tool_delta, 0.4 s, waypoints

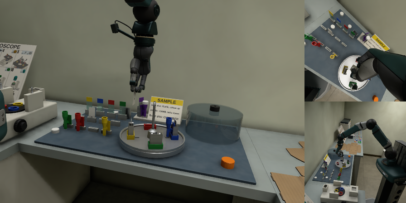R -48 145 659, -18 80 -58, 23 60 76, 0, tips 16 45 116, 20 42 64, 5 43 115. Base. Camera 313, 2 26 97, 100 -7 0

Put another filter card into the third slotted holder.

R463480516500536547500t495502499i500500500m500496497 B500500500
